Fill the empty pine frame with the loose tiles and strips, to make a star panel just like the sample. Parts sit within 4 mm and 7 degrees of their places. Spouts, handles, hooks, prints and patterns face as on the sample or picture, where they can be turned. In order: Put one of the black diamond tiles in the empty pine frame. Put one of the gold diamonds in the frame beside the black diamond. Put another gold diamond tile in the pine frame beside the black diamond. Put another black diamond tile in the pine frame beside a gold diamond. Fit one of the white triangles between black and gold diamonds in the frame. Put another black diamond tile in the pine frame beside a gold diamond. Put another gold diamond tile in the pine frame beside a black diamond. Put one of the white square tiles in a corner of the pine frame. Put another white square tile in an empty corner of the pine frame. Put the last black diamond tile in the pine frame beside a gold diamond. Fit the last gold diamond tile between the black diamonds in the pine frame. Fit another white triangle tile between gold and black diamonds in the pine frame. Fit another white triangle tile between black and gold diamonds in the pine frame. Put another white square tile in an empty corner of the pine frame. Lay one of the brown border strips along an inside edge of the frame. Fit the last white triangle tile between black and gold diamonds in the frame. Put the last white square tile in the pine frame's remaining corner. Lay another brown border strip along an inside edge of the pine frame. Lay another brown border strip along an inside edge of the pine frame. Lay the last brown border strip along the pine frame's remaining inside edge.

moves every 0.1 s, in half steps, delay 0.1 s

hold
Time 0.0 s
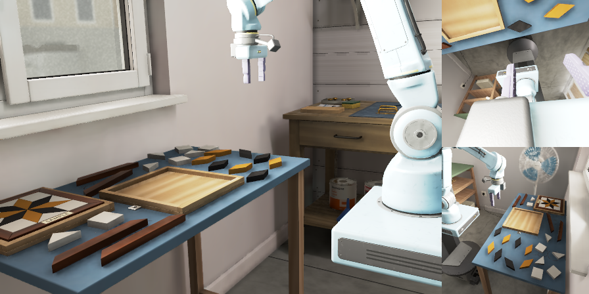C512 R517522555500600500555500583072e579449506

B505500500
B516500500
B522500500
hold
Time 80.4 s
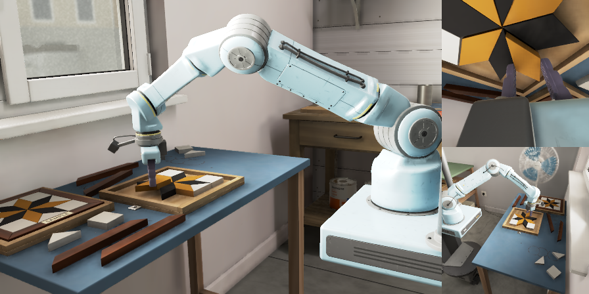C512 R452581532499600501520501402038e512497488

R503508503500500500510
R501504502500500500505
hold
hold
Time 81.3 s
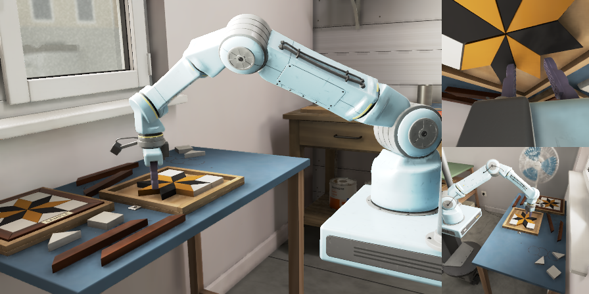C512 R452581532499600501520501402043e512496488

R479476468498486509504
R466480445497480511500
R455486427495476512500
R450492416495476512500
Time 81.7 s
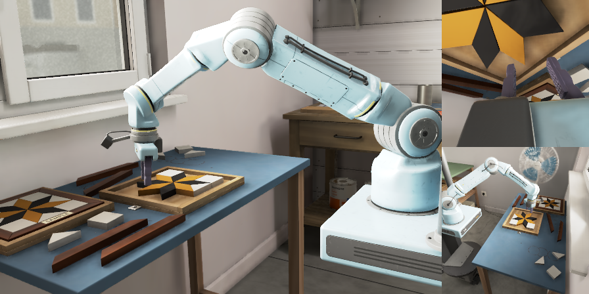C512 R445577521492600498534501406047e514494485

R447496413494476514500
R446500411493474512500
R447502413493474512500
R447500413493476512500
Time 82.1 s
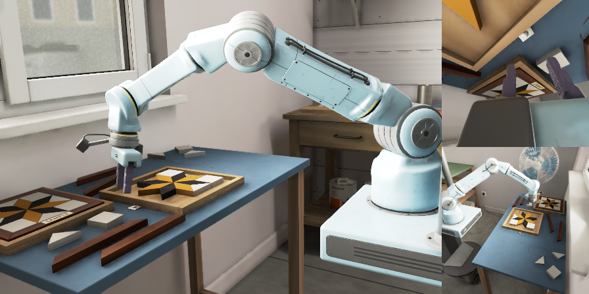C512 R433576502484598491551500414047e513497481

R446500411491476513500
R446500411491476511500
R446500411491476511500
R446502411491474511500
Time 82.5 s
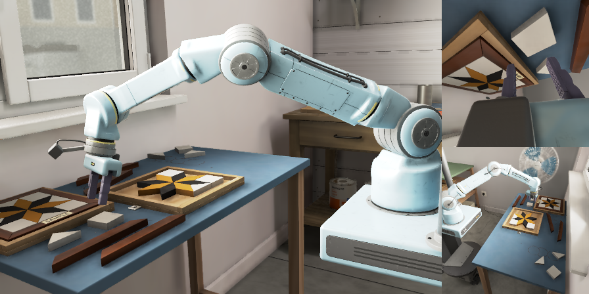C512 R421576483478596481566500425047e510504478

R449506412491474511500
R453512422488476510500
R462516436488478510500
R474518457491482507500
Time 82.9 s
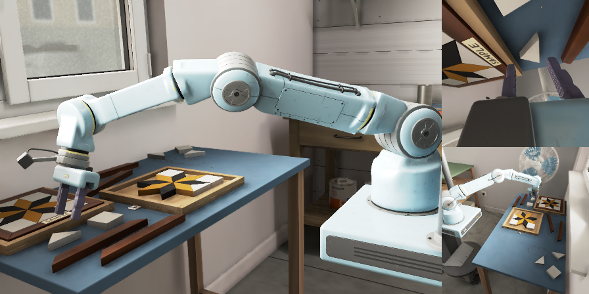C512 R411578466476592469578500438047e504519479

R484516473495486505500
R492510488497494503500
hold
hold
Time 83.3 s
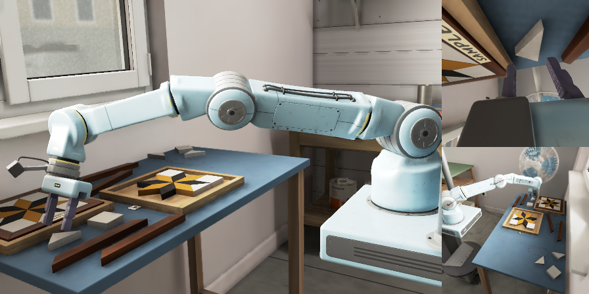C512 R409581461476591466582500443047e502525480

hold
hold
R498510501
R498520499
R499524498
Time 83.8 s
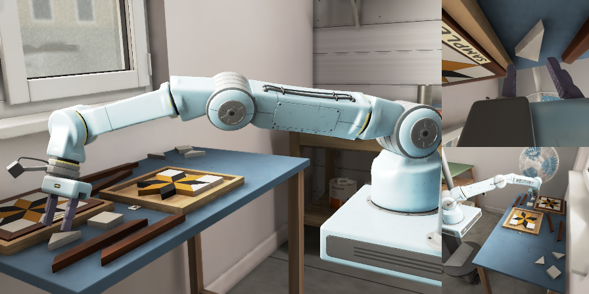C512 R409582462476591466582500443047e502526480

R502518499498500501489
R502510499
R502502499
hold
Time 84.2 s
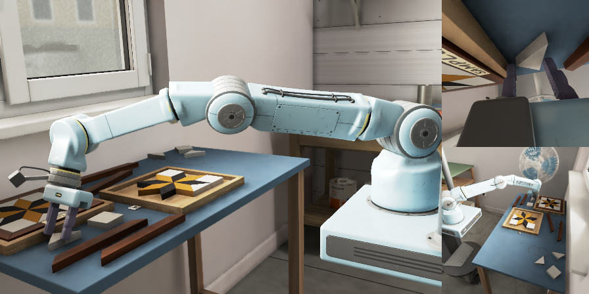C512 R409586461476590465582500443038e502526480

R501498498500500500496
R500500500
hold
hold
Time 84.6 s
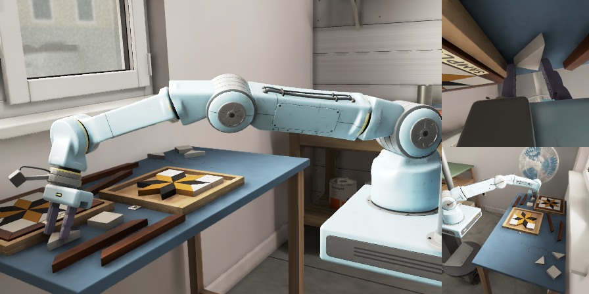C512 R409585461476590465582500443038e502526480

hold
R500492500
R500482500
R500468500
R501462502500498500500
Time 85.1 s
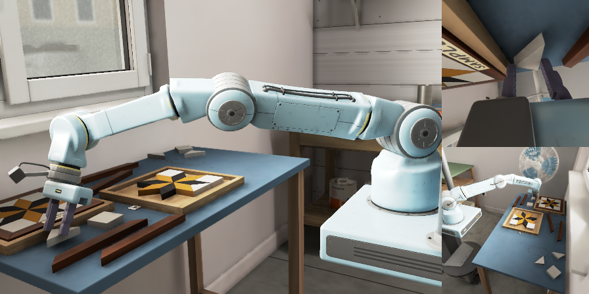C512 R409582461476590465582500443038e503524480

R510464512500488500500
R518472528500478500500
R532480547500470500500
R544486562500464500500
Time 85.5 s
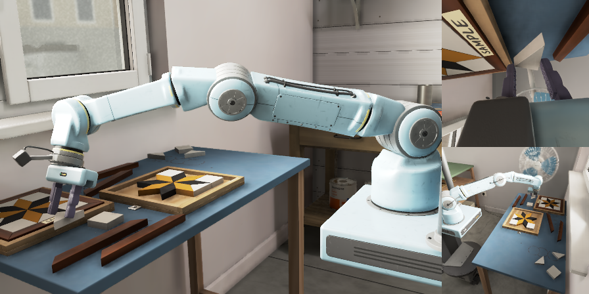C512 R413575467481590462590500456038e504518484

R551490573500462500500
R554498574499462498500
R556502576501462498500e513466538
R556500576502464499500
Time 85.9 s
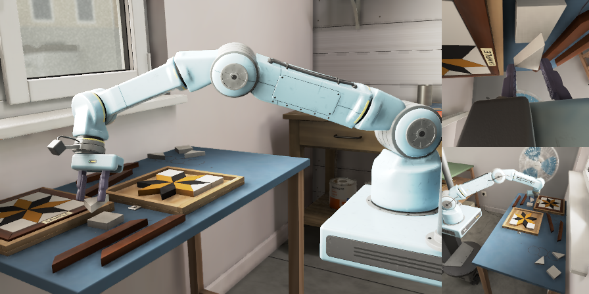C512 R425574483493590458599500483038e507508493

R557500578500462500500
R557500578499462498500
R556500576499462498500
R556502574500462500500
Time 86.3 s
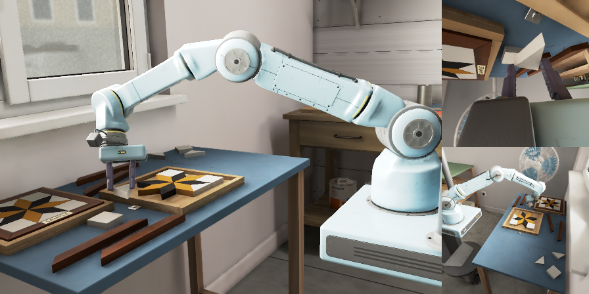C512 R437574500505590457599500511038e510502503

R557502578500462500500
R559500577502464499500
R558500575502464499500
R558500573500462500500
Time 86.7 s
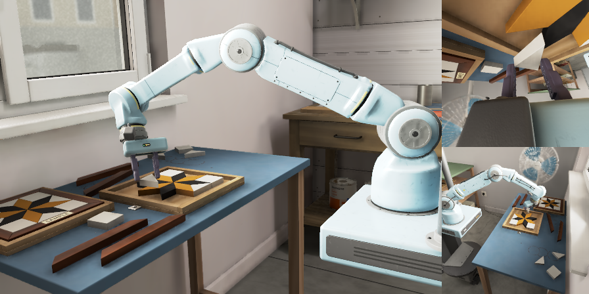C512 R450574516516591461592500538038e513497512

R559500577500462500500
R558498575500464500500
R559502577502462499500
R559506577502462499500
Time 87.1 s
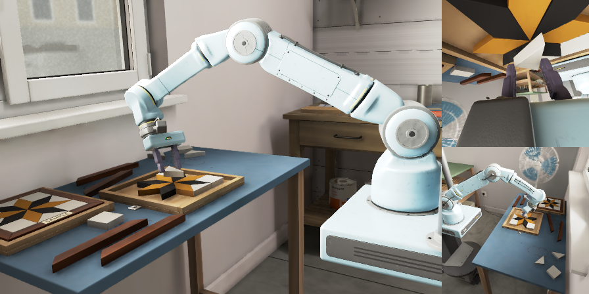C512 R463574533527591467577500563038e517494521

R552506567500464500500
R544508554500466500500
R531512537502472499500
R518510522502482499500
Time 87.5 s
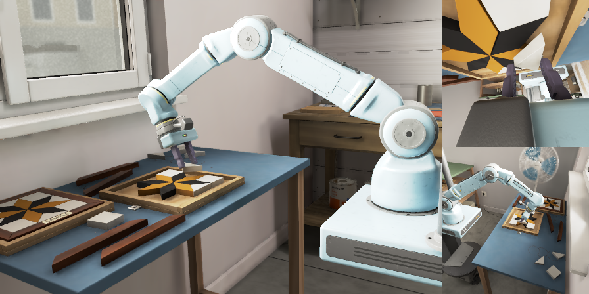C512 R473576546534591475559500581038e520492526

R509506510500490500500
hold
hold
hold
hold
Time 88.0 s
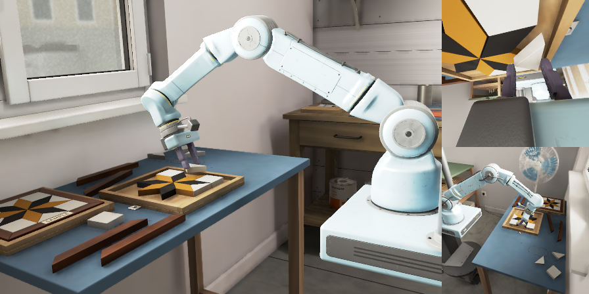C512 R474577547535591477555500583038e520492527

R500512500499500498500
R500522500501500498500
R497522497
R496512493
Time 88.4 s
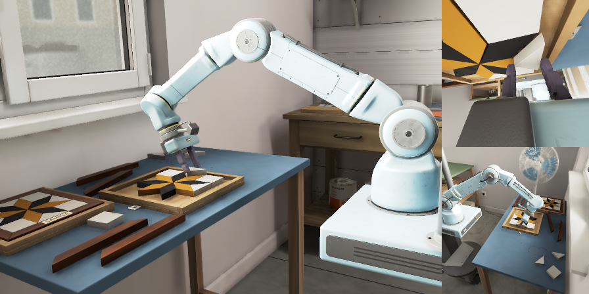C512 R474580547536590477555499583038e519495527

R496508495
R499508498500500500510
R500504500500500500505
R500502500
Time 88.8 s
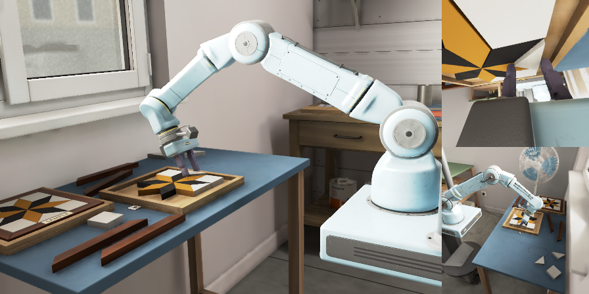C512 R474582546536590477555499583044e518495526

hold
hold
hold
R500490500
R499482502501500502500
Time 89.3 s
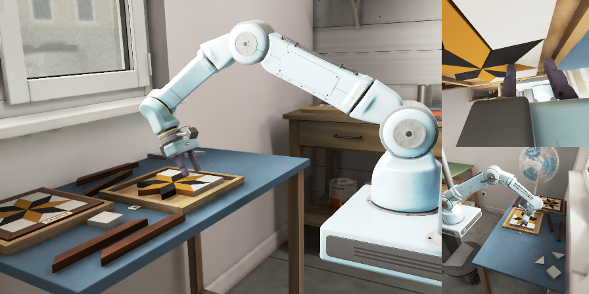C512 R474582546537590477555499583043e519495526

R493476519505500509500
R483476538511500516506
R472480564515498523500
R463488583518498526500
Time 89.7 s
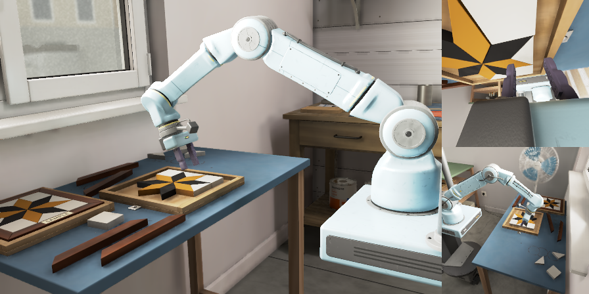C512 R471577552529594482555499583046e521492528

R458494597518498528500
R457498599518498528500
R456502603519498530500
R457502601519498530500
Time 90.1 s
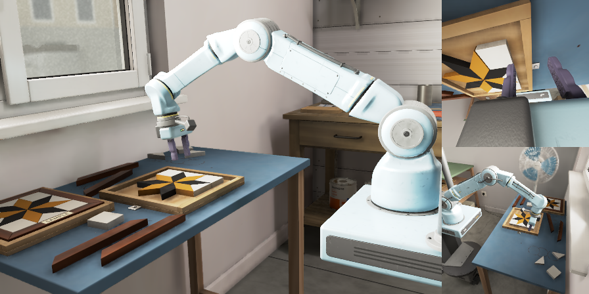C512 R462576572509600496554499584049e522496536

R455500602519498530500
R455500600519500530500
R456502603519500530500
R455502602517498531500
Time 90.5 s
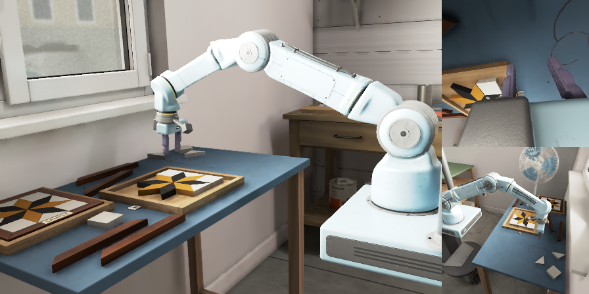C512 R452576594486599509553499585049e523504545

R455504602517498531500
R457506599519498530500
R461512592519498530500
R467518576516500529500
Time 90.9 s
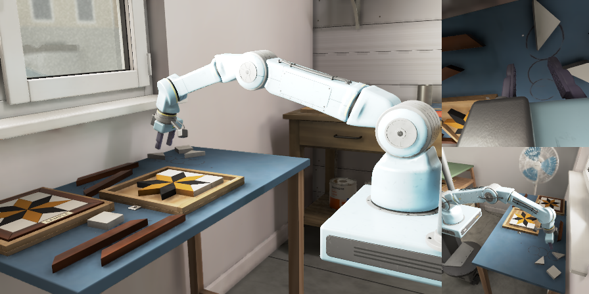C512 R443576616465591521551499586049e524519556

R476520554513500523500
R486518531509500516500
R494510514505500509500
hold
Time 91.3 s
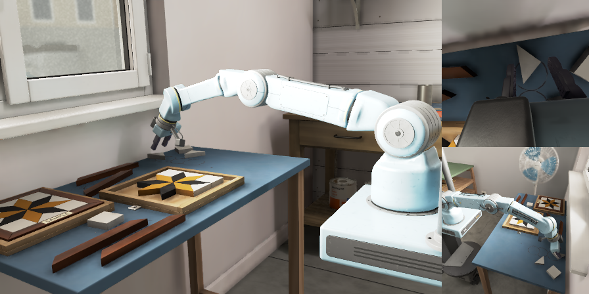C512 R439580626452583528551500586049e525526560

hold
hold
hold
R499510498502500499500
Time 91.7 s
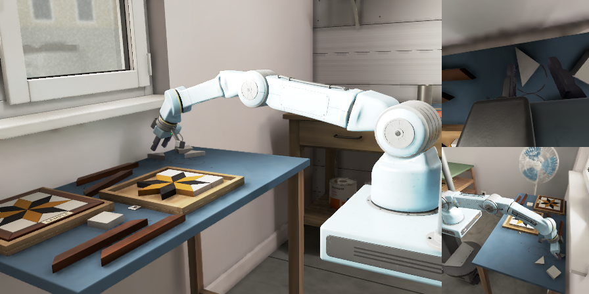C512 R439580626452583529551500586049e525526560

R499520496
R499524498
R501520504500500500487
R504510505
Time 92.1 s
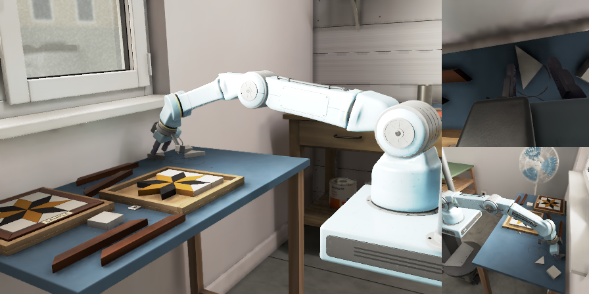C512 R439585627452583529551499586044e524528560

R503502503
R501500502
R501500502500500500496
hold
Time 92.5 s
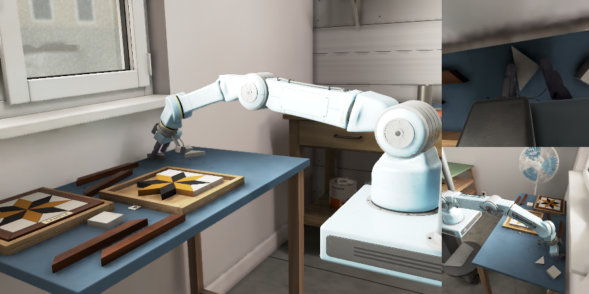C512 R439585627452583529551499586038e525528560

R500500500
hold
hold
hold
R500490500
